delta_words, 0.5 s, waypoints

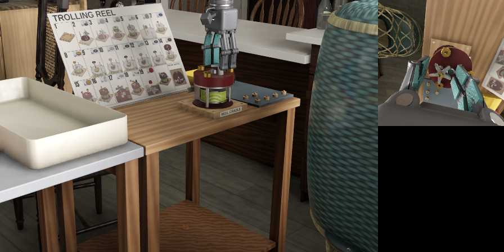R 88 327 1505, 0 100 0, -60 -1 80, 61. Camera 473, 0 33 95, 100 -1 0

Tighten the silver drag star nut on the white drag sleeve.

R right 6 down 1 near 2 ccw 61
